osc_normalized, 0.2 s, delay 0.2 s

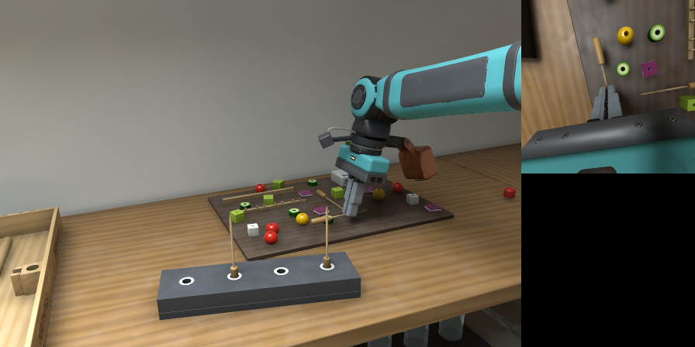R 659 275 46, -6 24 -97, 95 33 2, 3. Base. Camera -182 475 419, 95 -3 -32, -4 -100 -5

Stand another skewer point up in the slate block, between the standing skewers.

[-0.072, 0.055, 0.079, -0.065, -0.179, 0.097, 0.89, 0.000, 0.000, 0.000]
